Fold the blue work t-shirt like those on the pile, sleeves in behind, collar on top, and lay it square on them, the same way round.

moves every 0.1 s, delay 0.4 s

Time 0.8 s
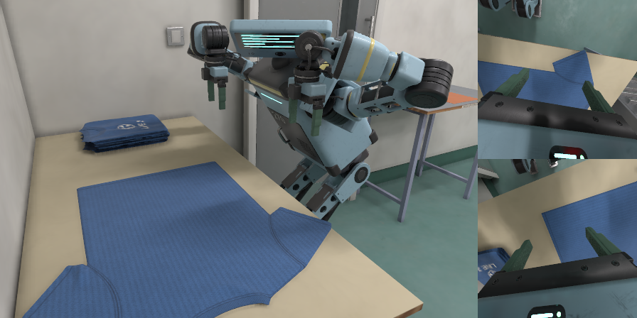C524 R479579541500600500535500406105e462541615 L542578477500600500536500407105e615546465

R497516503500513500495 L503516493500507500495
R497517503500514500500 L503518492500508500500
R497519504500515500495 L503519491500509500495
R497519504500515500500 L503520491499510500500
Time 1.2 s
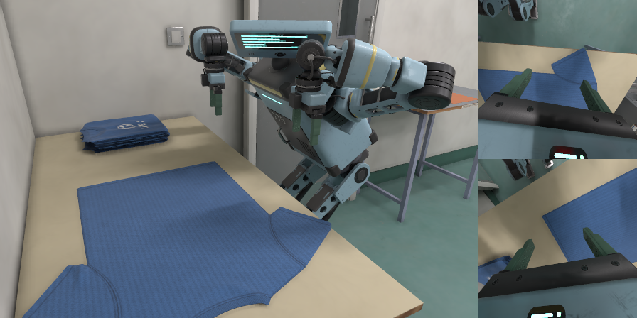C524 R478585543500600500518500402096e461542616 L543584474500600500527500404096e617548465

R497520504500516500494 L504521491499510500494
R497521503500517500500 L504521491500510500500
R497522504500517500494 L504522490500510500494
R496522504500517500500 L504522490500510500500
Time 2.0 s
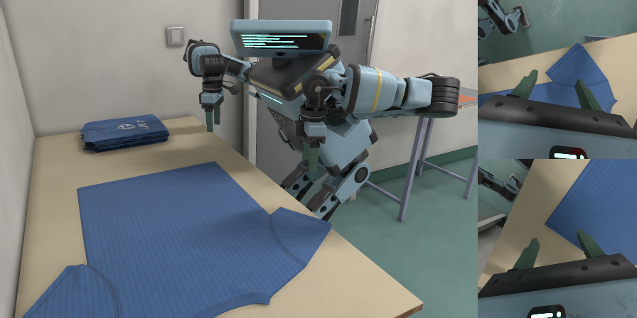C524 R475603546499600500471500404074e457547620 L546602466500600500499500400074e622555465

R496521504500517500495 L504522490499510500495
R497520504500517500500 L504521491500510500500
R497520504500516500495 L503519491500509500495
R497519504500514500500 L503519491500509500500e502504499
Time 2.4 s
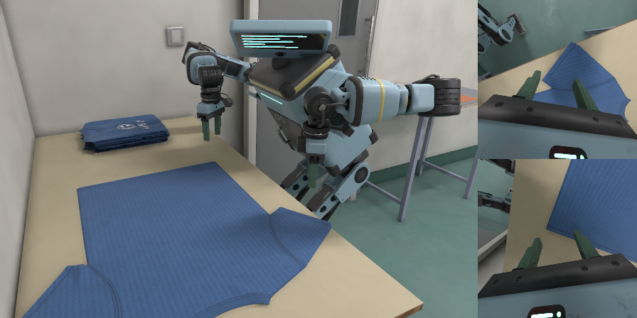C524 R474612548500600500448500415063e455550622 L548612461500600500483500401063e624555467

R497518504500514500496 L503518492500508500496e502504499
R498516503500513500500 L503516492500508500500e500503499
R498515503500512500497 L503515493500507500497e500502499
R498513502500511500500 L502514494500506500500
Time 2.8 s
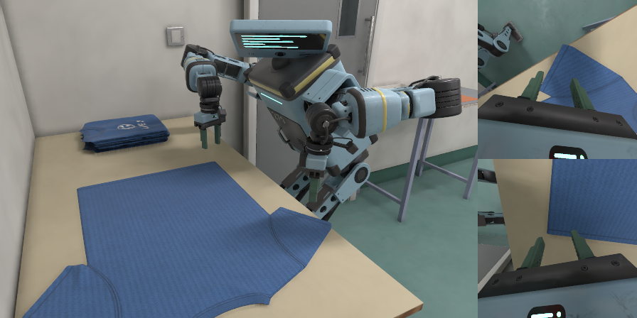C524 R472621549500600500428500431053e454553623 L550621457500600500469500405053e625556467

R498512502500510500500 L502513495500506500500
R498511502500508500500 L502511495500505500500
R498509502500507500500 L502509496499504501500
R499506501500505500500 L501506497499503500500
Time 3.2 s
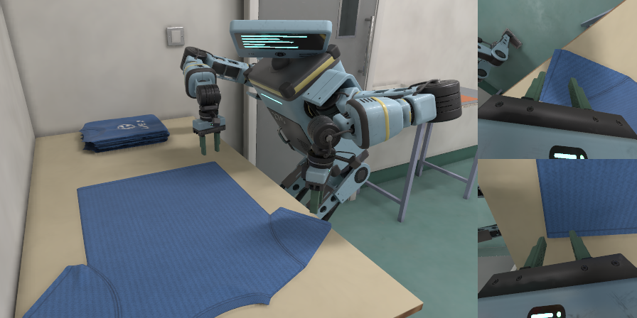C524 R471628551500600500416500446046e453555623 L551628454500600500458500409046e625557466

R500502501500502500497 L500502499500502500497
R500500500500500500497 L500501500500500500497
hold
hold
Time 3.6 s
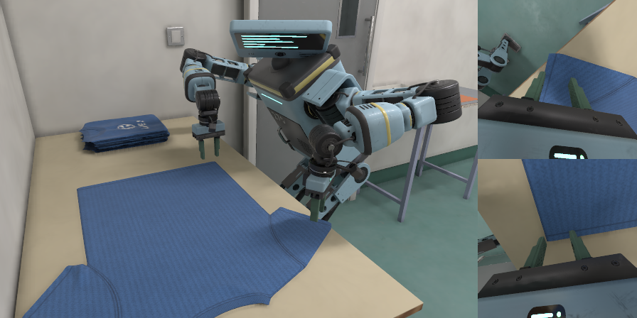C524 R470632551500600500410500456046e452557624 L551632452500600500452500412046e624558466

hold
R500502500 L500502500
R500505500 L500504499
R500508501e501500497 L499507499
R500509501e500501499 L499509499
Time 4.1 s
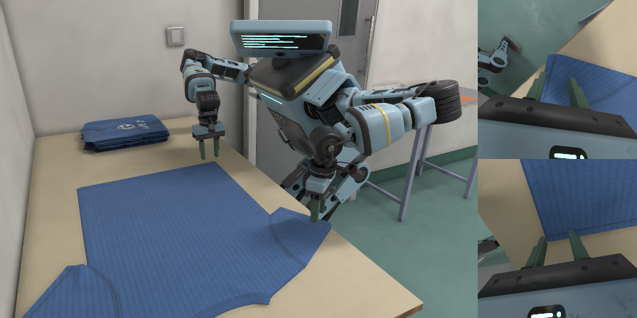C524 R470633552500600500410500457043e452557624 L552633452500600500451500413043e624558466

R499510501 L499510500
R499511501 L499511500
R500510501 L500511500
R500509501 L500509499
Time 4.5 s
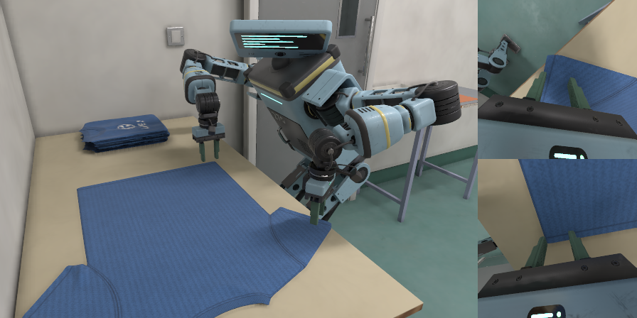C524 R470635552500600500410500457043e452558623 L551635451500600500451500413043e624558465

R500508501 L500507499
R500506501 L500507499
hold
R500504500
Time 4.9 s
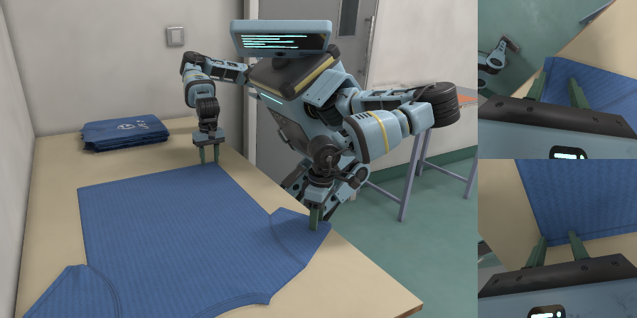C524 R470640552500600500410500457043e452560623 L551640451500600500451500413043e622559464

L500508499
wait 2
R500503501 L500505499
R500502500501500500496 L500503498500500500496
R499502500 L499503498
R499502500501500499495 L499503497500500500493
R498502500 L499503497
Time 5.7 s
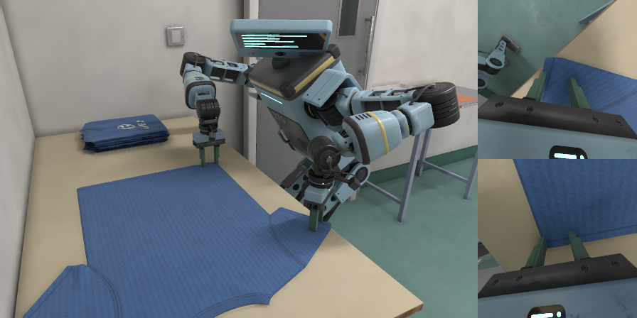C524 R470641552500600499410499457043e451561623 L551640451500600500451500413043e622559464

R498502499500500499496 L499503497500500500497
R497502499 L498503497
R498502499500500500496 L499503497500500500495
R497503499 L498503497
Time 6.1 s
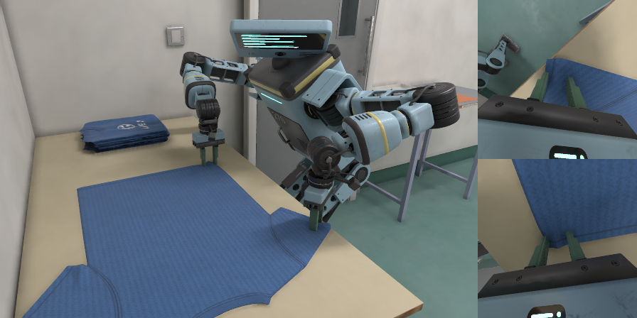C524 R470641552499600500410499457034e451561623 L551640451500600500451500413035e622559464

R498502499501500500496 L499503497499500500496
R497502499 L498503497
R498502499500500500496 L499503497500500500496
R497502499 L499503497
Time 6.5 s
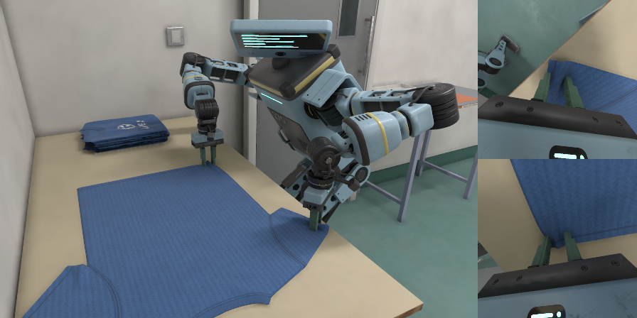C524 R469641552500600499410500457026e451561623 L550640450500600500451500413027e621560463

R497502499500500500496 L499503497500500500495
L498503496
R498502499501500499496 L498503496500500500496
R497502499
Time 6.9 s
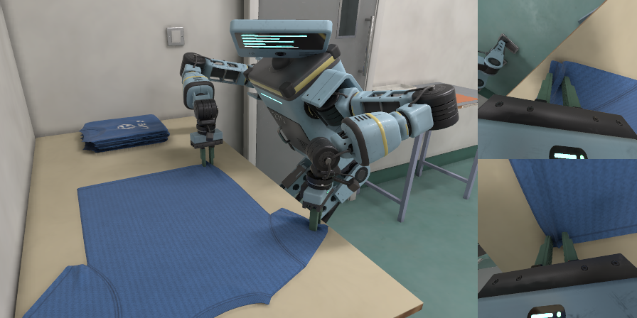C524 R468641551500600500410500457019e451561623 L550640449500600500451500413020e621560463

R497502498500500500494 L499503497499500500494
R496503498500500501494 L498503496499500500494
L498503496
R497502499
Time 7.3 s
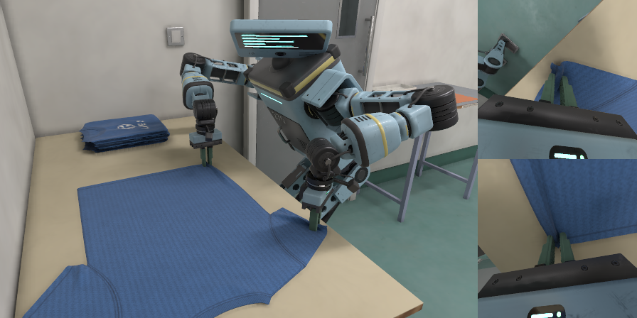C524 R467641551500600499410499457011e451562622 L549640448500600500451500413012e621561462

hold
R498503499500500500490
hold
hold
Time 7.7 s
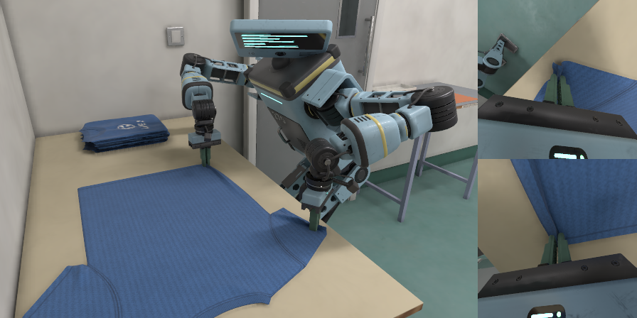C524 R466641551500600500410500457004e451562622 L549640447500600500451500413004e620561462

R499500499500500499500 L499498498500501500500
R498497499 L498493498500502500500
R497494499501500499500 L497488498500503500500
R497491499501500498500 L497484499500504500500
R497491499501500498500 L496482499500504500500e502503500
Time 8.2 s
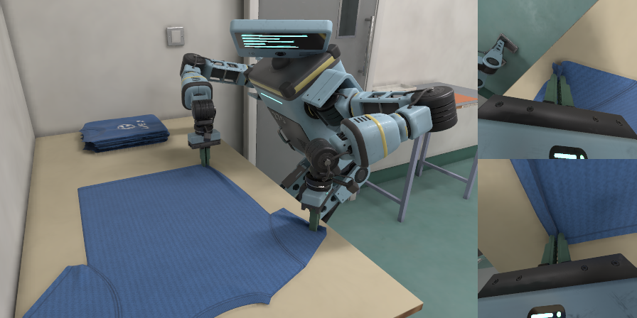C524 R466641550500600500410500457004e451562622 L549640447500600500451500413004e620561462

R496491498501500498500 L495480498500505500500
R495491497501500498500 L494480498500506500500
R494491498502500497500 L492479497501506499500
R493491497502500496500 L491479496502506498500
